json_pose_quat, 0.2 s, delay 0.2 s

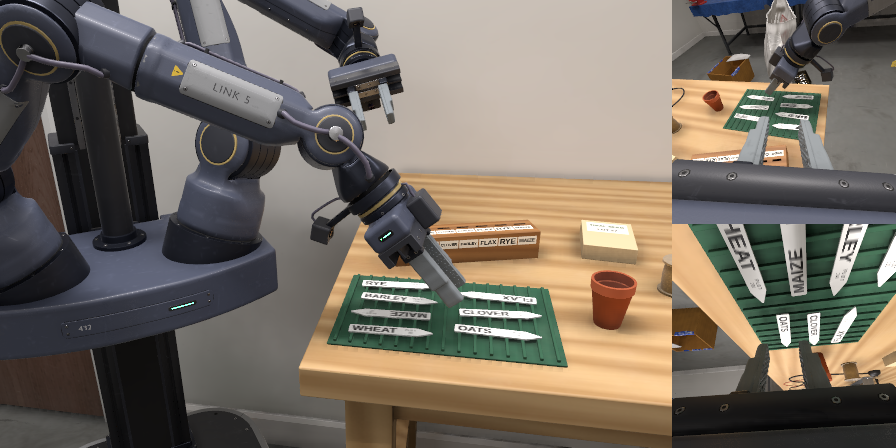R 493 321 64, 42 49 -77, -76 65 0, 32. L 224 369 209, 86 -28 -42, -40 -89 -23, 32. Camera 995 -60 394, -84 39 -37, 43 90 -2
{"right": {"position": [0.493, 0.321, 0.064], "rotation": [0.311, -0.396, 0.852, 0.143], "gripper": 0.032}, "left": {"position": [0.224, 0.369, 0.209], "rotation": [0.018, 0.809, -0.238, 0.537], "gripper": 0.032}}

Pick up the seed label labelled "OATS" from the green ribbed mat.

{"right": {"position": [0.498, 0.327, 0.051]}, "left": {"position": [0.224, 0.368, 0.210]}}
